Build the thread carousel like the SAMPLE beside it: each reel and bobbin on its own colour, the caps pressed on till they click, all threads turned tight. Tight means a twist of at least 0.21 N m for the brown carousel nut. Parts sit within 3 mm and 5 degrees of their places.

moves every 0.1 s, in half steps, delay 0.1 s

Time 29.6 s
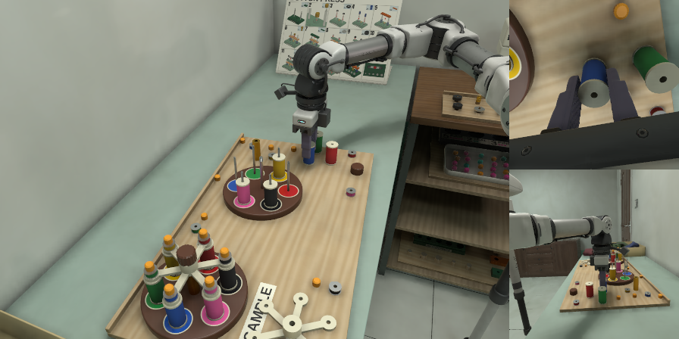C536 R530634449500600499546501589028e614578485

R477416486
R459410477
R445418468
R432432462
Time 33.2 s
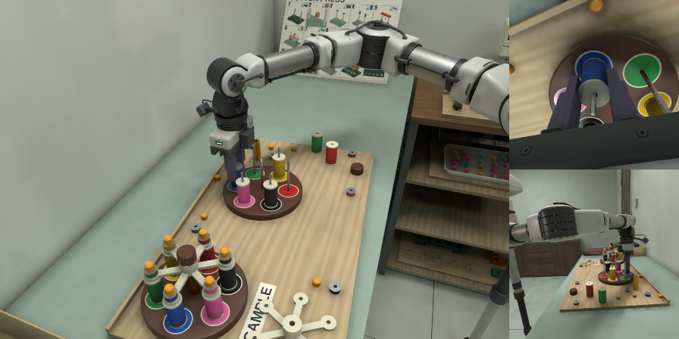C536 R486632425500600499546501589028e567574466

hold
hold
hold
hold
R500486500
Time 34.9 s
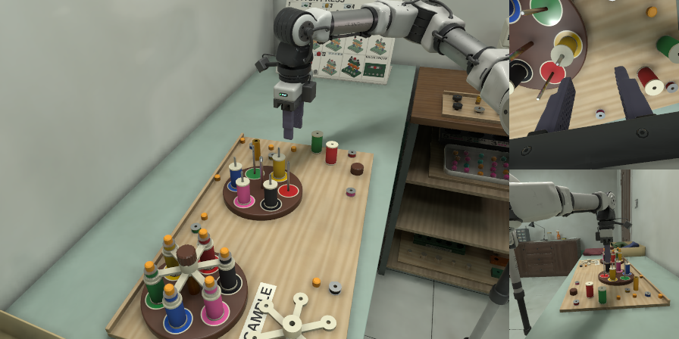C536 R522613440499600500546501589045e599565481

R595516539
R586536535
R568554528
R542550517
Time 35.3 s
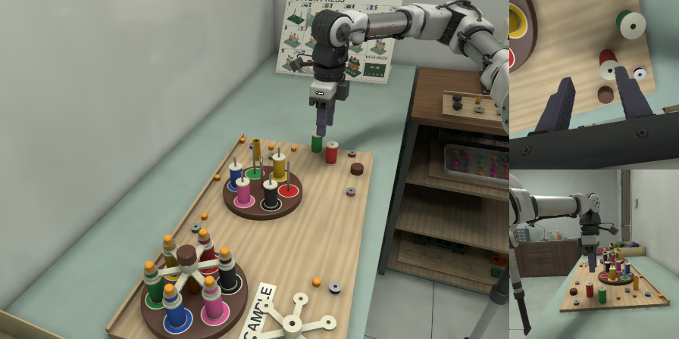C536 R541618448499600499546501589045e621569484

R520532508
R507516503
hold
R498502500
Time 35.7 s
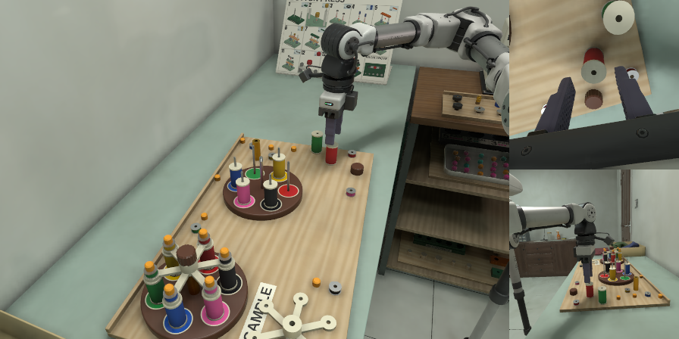C536 R545625449500600499546501589045e628574485

hold
hold
hold
R500504500
R500510500
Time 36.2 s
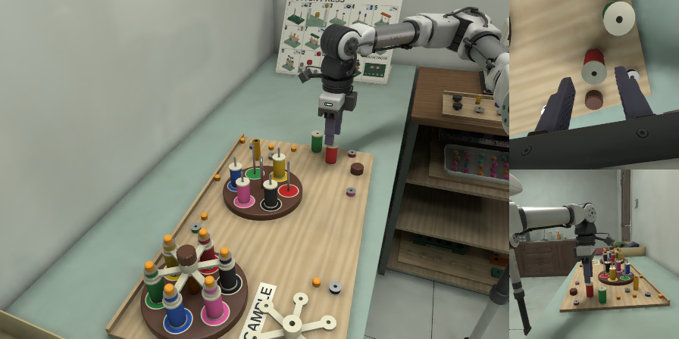C536 R545625449500600499546501589045e628574485

R500524500
R500536502
R500540500
R500538500
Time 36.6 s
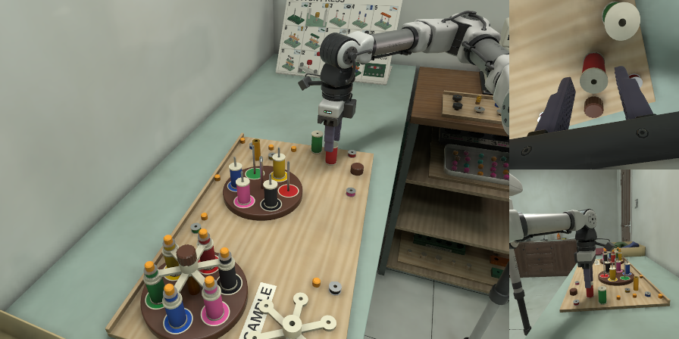C536 R545630449500600499546501589045e628576485

R500528500
R500516500
hold
hold
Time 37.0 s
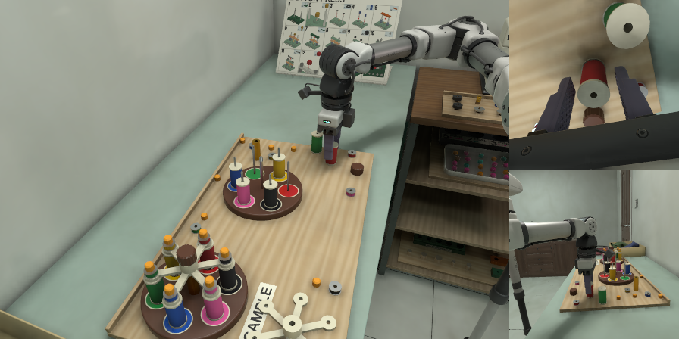C536 R545636449500600499546501589045e628579485

R500500500500500500460
R500500500500500500460
R500500500500500500460
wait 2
R500500500500500500469
hold
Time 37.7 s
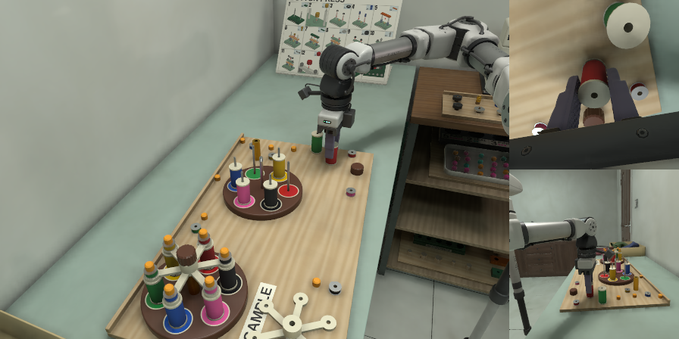C536 R545636449500600499546501589028e628579485

hold
R500484500
R498464498
R490436490
R479414477
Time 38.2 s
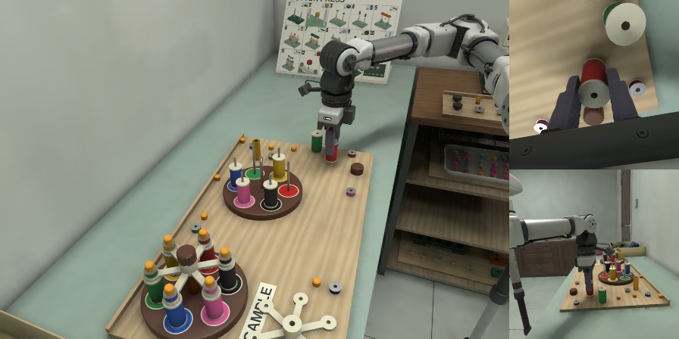C536 R544632449500600499546501589028e628577485

R464408462
R452416448
R441434438
R434452431
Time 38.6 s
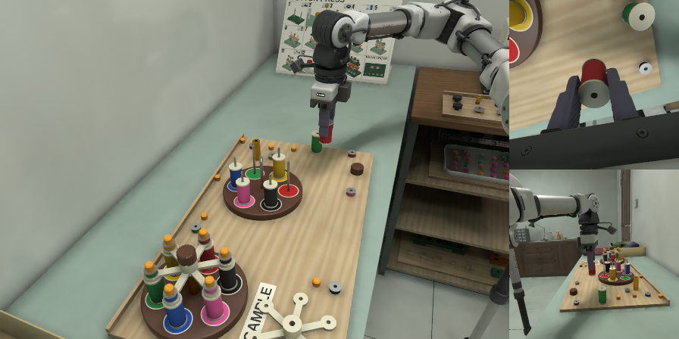C536 R538614442500600499546501589028e617567484

R429474426
R426490422
R431502427
R444504439
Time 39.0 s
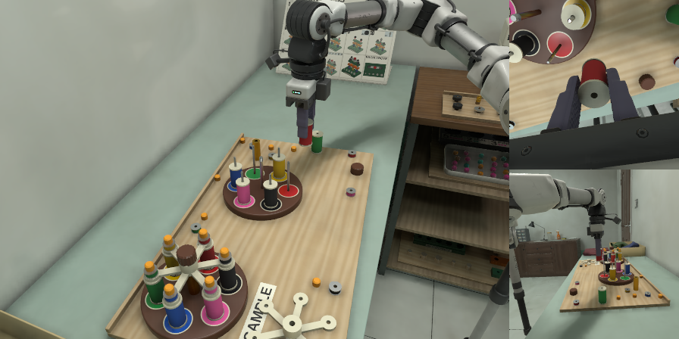C536 R523607427501600499546500589028e596561479

R464506462
R485508483498500502500
R495506497
hold
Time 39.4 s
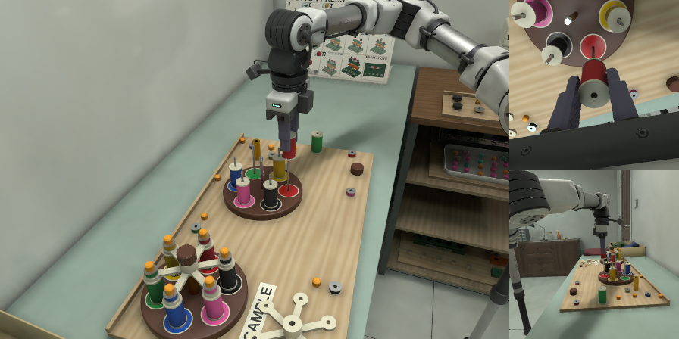C536 R515609418500600499546501589028e585560474

R500500500
hold
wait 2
R500502500
R500506502
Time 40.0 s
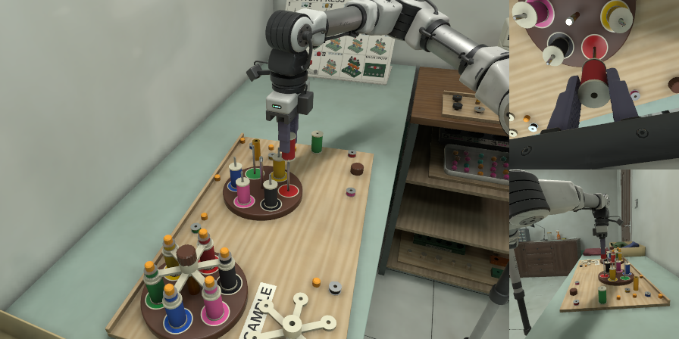C536 R515609418500600499546501589028e585560474

R500512502
R500518502
R500520500
R500522500
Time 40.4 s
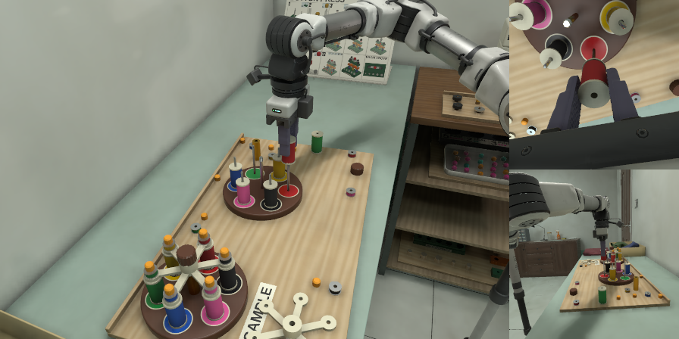C536 R515612418500600499546501589028e585562475

R500528500
R500538500
R500550500
R500558502
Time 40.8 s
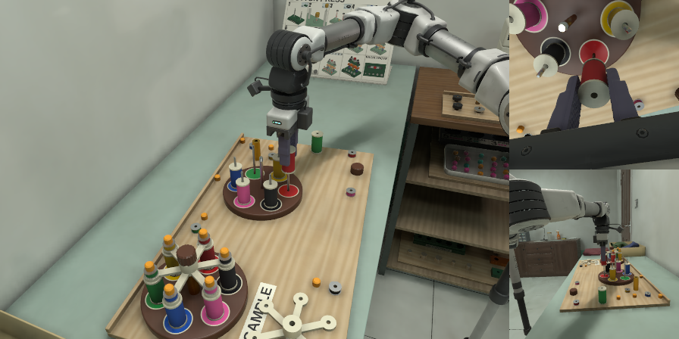C536 R515619418500600499546501589028e585565475

R500558502
R500552502
R500538502
R500520502500500500514
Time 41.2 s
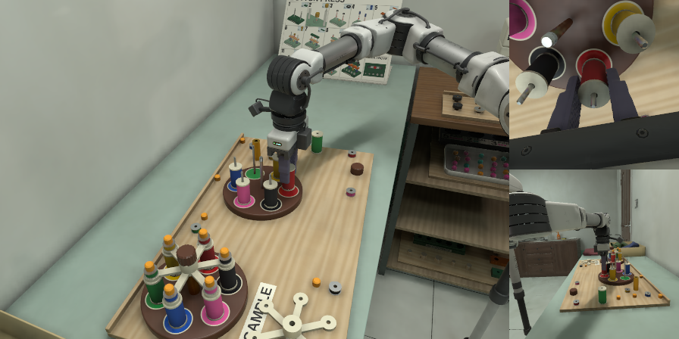C536 R515630418500600499546501589028e585570476

R500508502
hold
hold
hold
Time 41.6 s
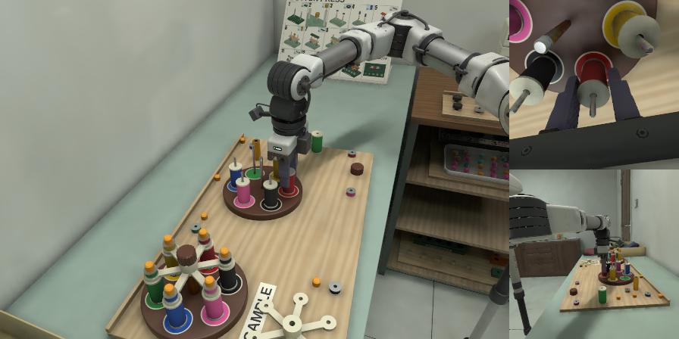C536 R515632418500600499546501589038e585571476

hold
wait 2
R500486500
R500466500502500500503
R503438504
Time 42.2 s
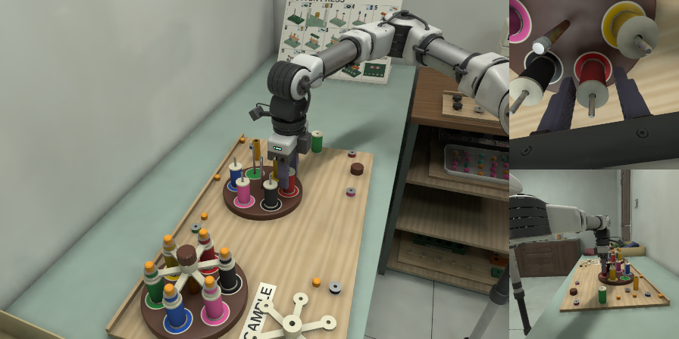C536 R515631418500600499546501589042e585571476

R508418511500500500500
R519424535
R532444561
R540470580
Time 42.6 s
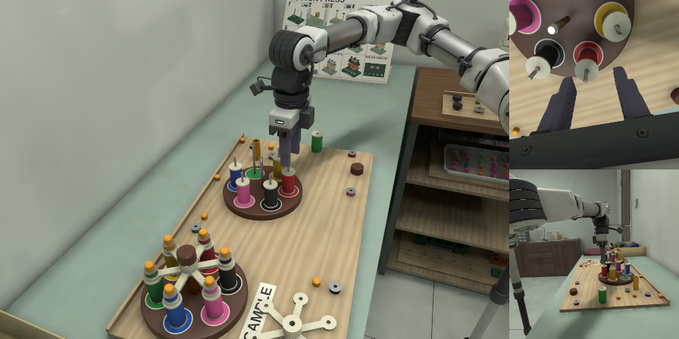C536 R517616421500600499546501589042e589564477

R545490589
R546500593
R546502593
R546506593
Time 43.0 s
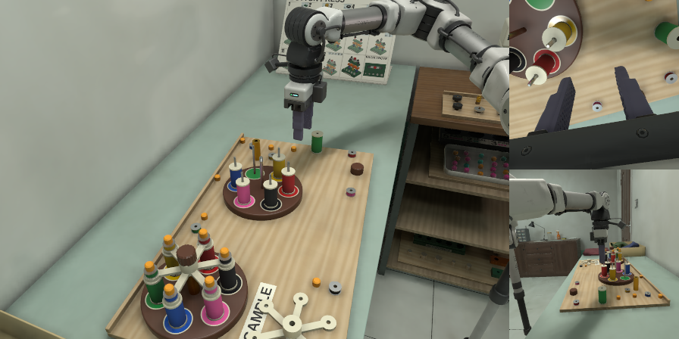C536 R526613439499600499546501589045e605564482

R545516589
R540538580
R531554565
R520548539
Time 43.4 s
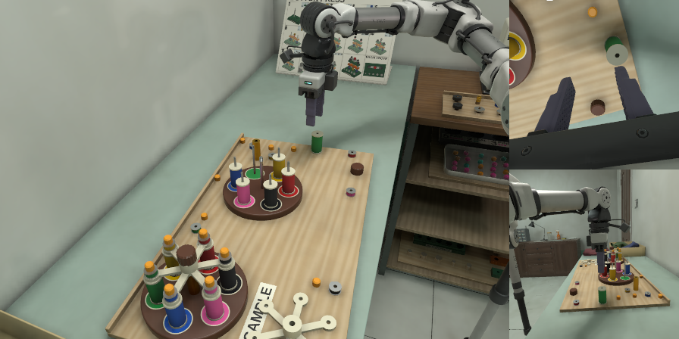C536 R535616458499600499546501589045e621569484

R509530517
R503514504
R500506502
hold
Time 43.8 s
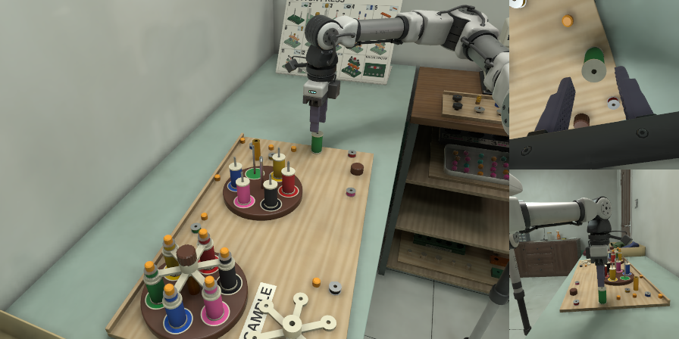C536 R538624463499600499546501589045e625573485

hold
hold
R498504498
R500512498
R500526500
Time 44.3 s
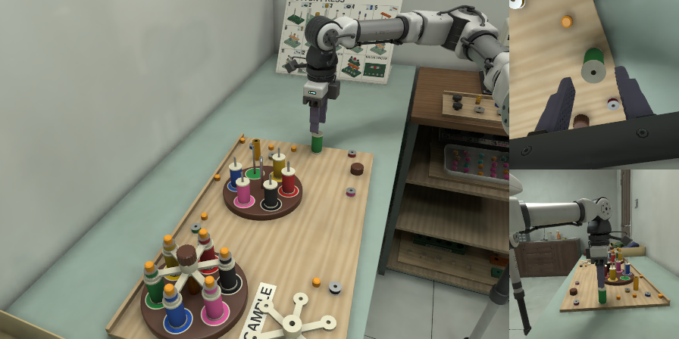C536 R537624463499600499546501589045e625573485

R500536502
R500542500
R500542500
R500532500
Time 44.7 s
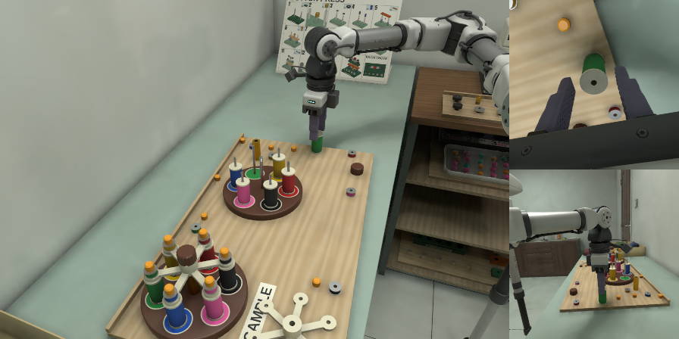C536 R537631463500600499546501589045e626577485

R500518500
hold
hold
R500500500500500500460
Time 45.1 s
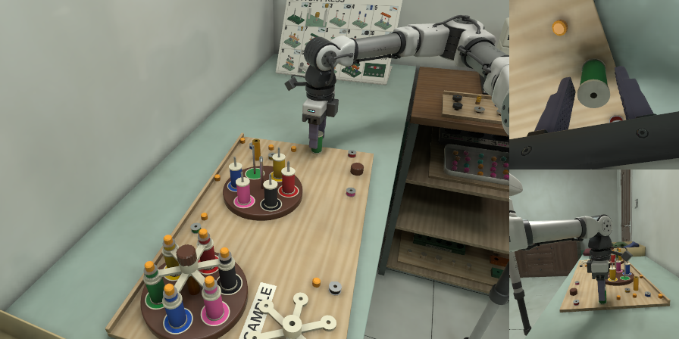C536 R537636463500600499546501589045e626579485

R500500500500500500460
R500500500500500500460
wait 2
R500500500500500500466
hold
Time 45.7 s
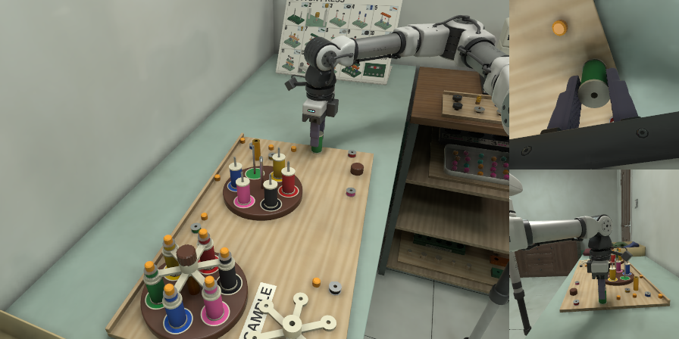C536 R537636463500600499546501589028e626579485

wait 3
R500486500
R498468498
R491440494
R479420486
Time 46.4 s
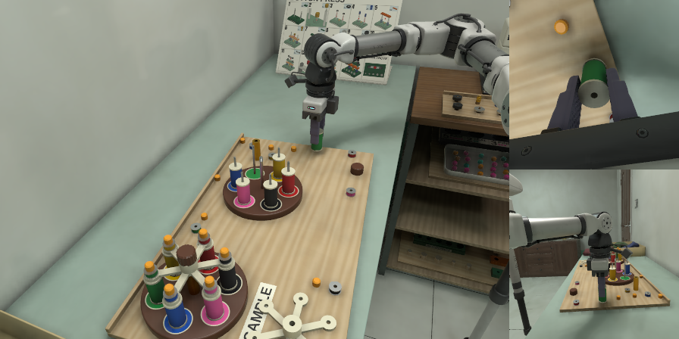C536 R537633463499600499546501589027e625577485

R463412474
R449418465
R437430457
R428444453
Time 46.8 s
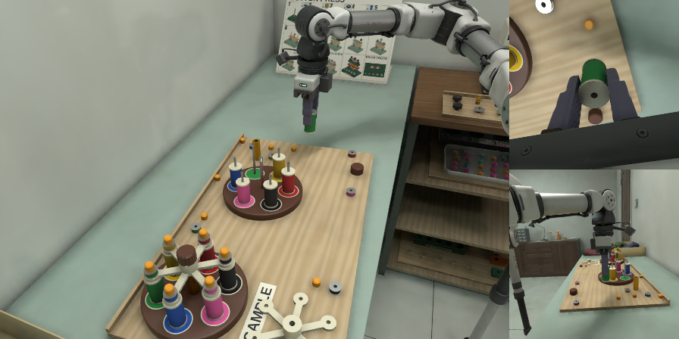C536 R530615458500600499546501589027e617568484

R421466448
R414486445
R412498441
R414500443
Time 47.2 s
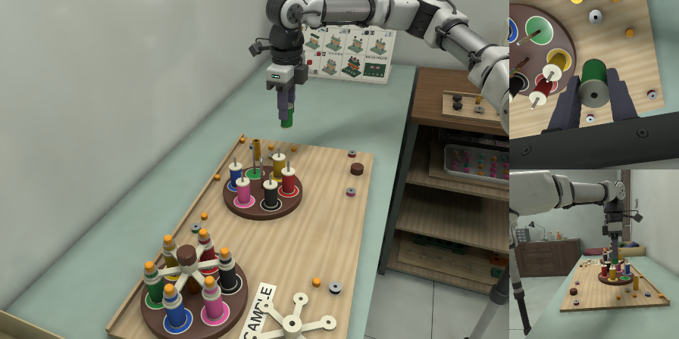C536 R514607448500600499546501589027e598562480

R426502451
R440504461
R463506474
R484508489
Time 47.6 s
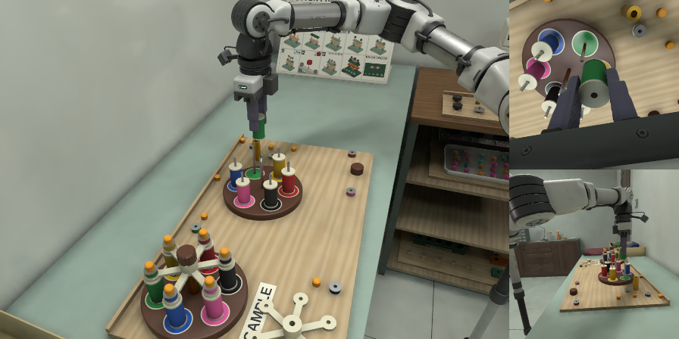C536 R498608437500600499546500589027e581561472

R496506499
R498502500
hold
hold
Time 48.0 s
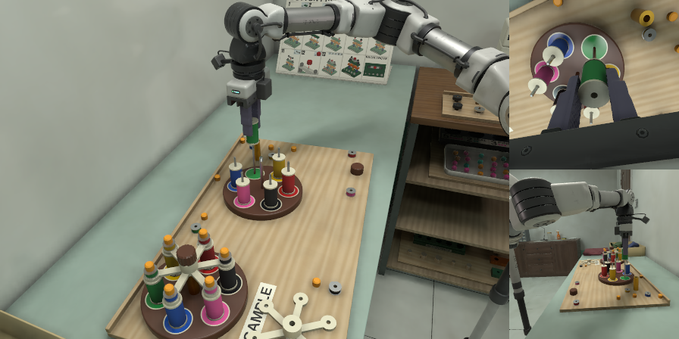C536 R496609435500600499546501589027e578562471

hold
R502502500
R502506500
R500512502
R500518502
R500520500
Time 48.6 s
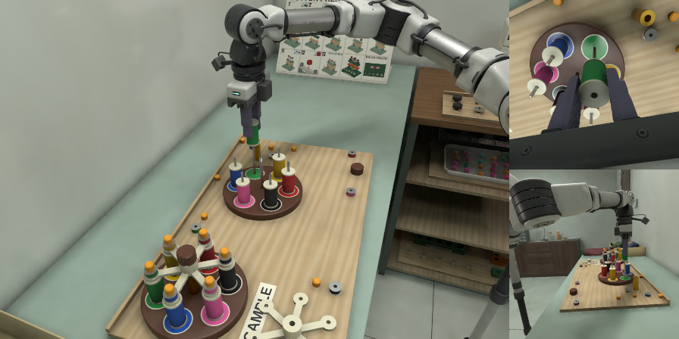C536 R496610435500600499546501589027e579563471

R500522500
R500530500
R500538500
R500550502
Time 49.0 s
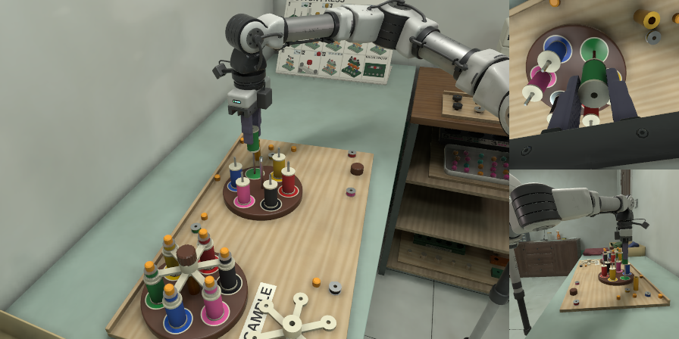C536 R496616435500600499546501589027e579565472

R500558502
R500560500
R500552500
R500536500
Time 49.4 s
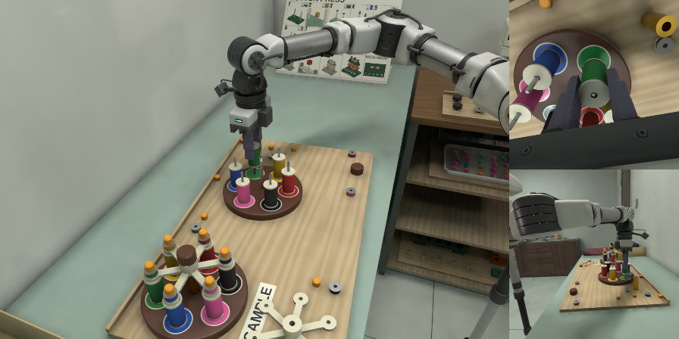C536 R496627436500600499546500589027e579571473

R500518502500500500515
R500506500
R500502500
hold
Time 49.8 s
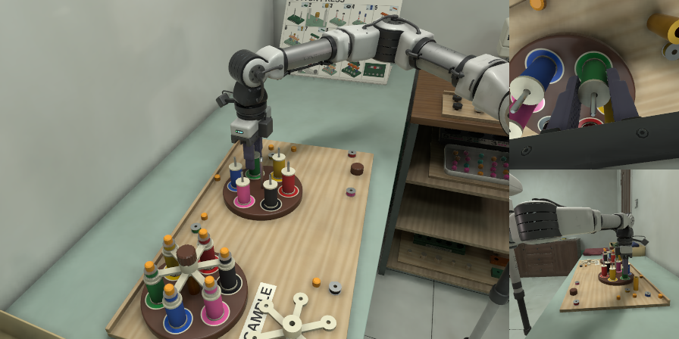C536 R496632436500600499546500589035e579573473

hold
hold
R500484500
R500462502500500500493
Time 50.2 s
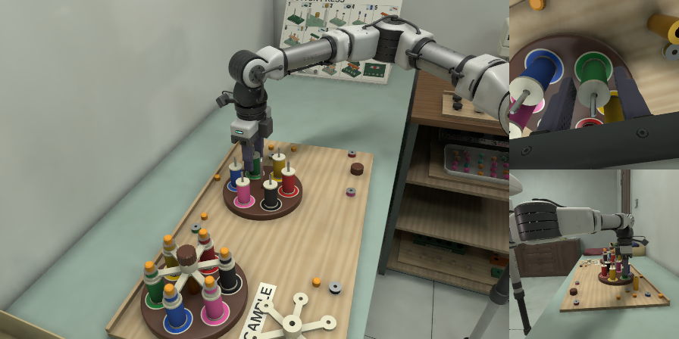C536 R496632436500600499546500589042e579573473

R501430508
R502412522
R503428550
R507462578
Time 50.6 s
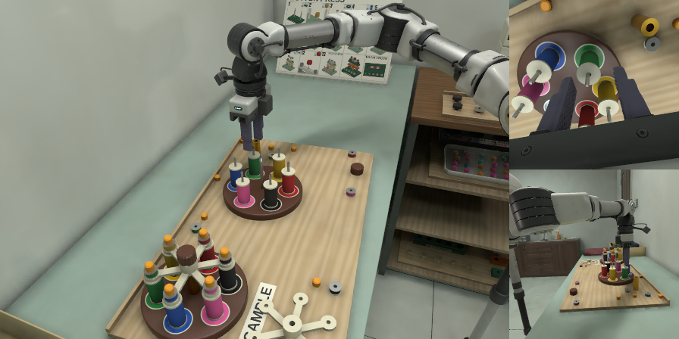C536 R497617439500600499546501589038e580567473

R506512588
R507546580
R504552554
R501536524
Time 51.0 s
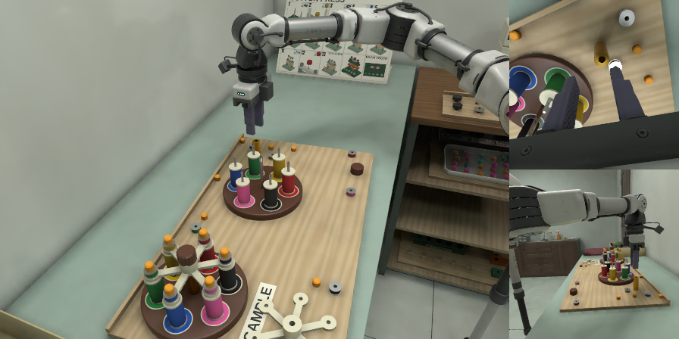C536 R498621456501600499546501589035e585568476

R500518508
hold
hold
hold
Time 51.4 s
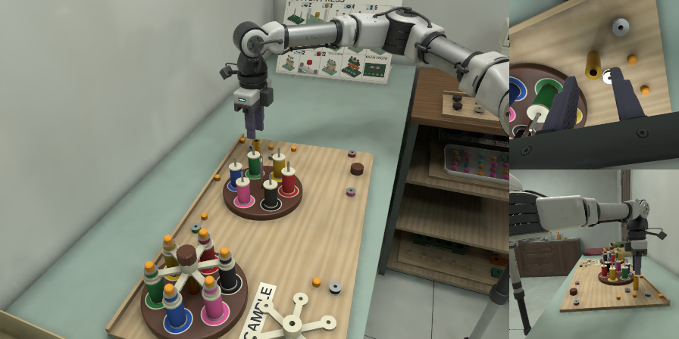C536 R498624458500600499546501589035e586570477

R500506500
R502512498
R502524498
R500536500
R498542500
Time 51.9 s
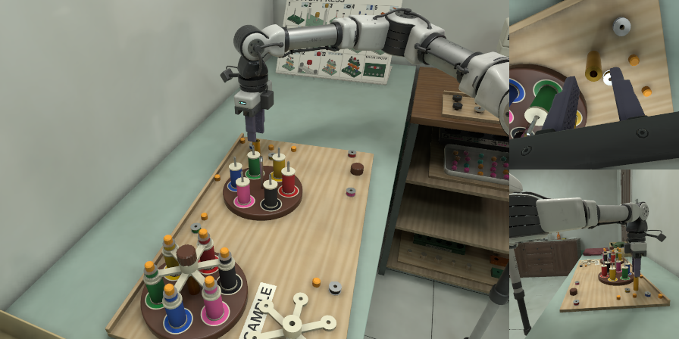C536 R498627457500600499546500589035e586571477

R500542500e500526502
R500530500e500526502
R500516500e502512502
hold
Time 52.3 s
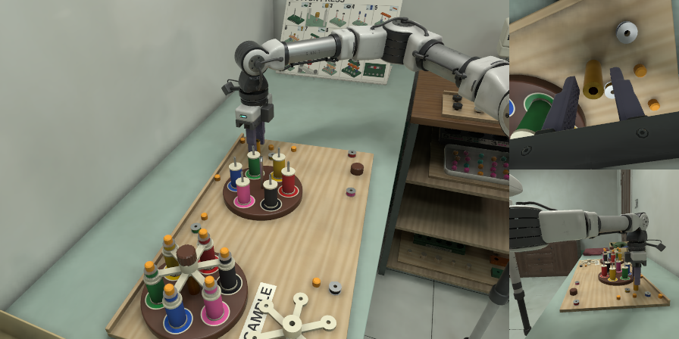C536 R498635457500600499546500589035e586576477

R500502500
hold
R500500500500500500465
R500500500
hold
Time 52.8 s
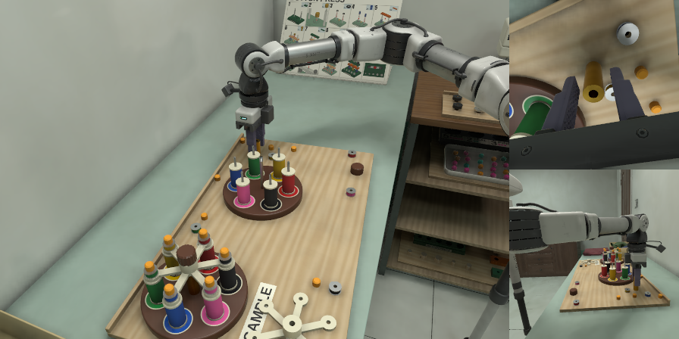C536 R498636457500600499546500589035e586577477

hold
hold
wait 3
R500488500
R502470498
